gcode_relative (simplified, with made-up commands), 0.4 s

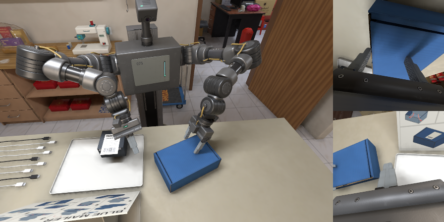R 575 -167 984, 65 18 -74, 14 -98 -12, 0. L 570 81 931, 8 -37 -93, 99 14 3, 80. Base. Camera 969 -145 1544, -71 19 -68, 27 96 -1

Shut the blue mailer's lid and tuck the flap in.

T2 G91 G1 X-0.8 Y-0.1 Z-5.4 A0.0 B0.0 C0.0 S79.1
